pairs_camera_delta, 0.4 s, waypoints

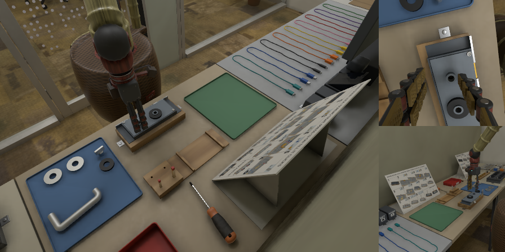R -174 -21 748, 2 63 78, -50 -67 55, 53. Base. Camera 1479, -1 -63 -77

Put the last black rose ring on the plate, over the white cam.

position x=-87 y=+109 z=-43 rotation rx=-0.2 ry=+14.8 rz=+18.9 grip=-1 | base forward=+0 left=+0 turn_left=+0.0
